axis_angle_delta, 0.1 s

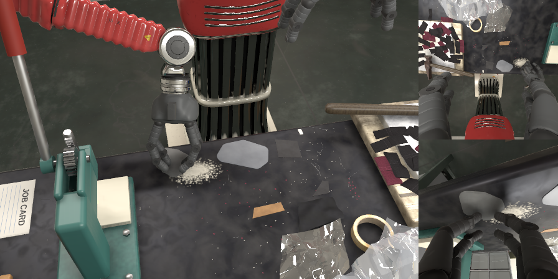R 529 -241 26, 53 -14 -84, 26 97 0, 21, tips 19 -18 146, 18 18 146, -18 18 147, -18 -18 147. L 563 21 347, 0 0 -100, 0 -100 0, 126, tips 18 74 147, 18 -74 147, -18 -74 147, -18 74 147. Camera 1047 -257 682, -65 11 -75, 18 98 -1

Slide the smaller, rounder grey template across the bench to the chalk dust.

right position: -0.1 0.0 1.5; rotation: -0.86 0.39 -0.33 0.1; gripper: 4.6; thumb: 0.1 -1.5 0.1; index: 0.0 1.4 0.1; middle: 0.0 1.0 0.0; ring: 0.0 -1.0 0.0
left position: 0.0 0.0 0.0
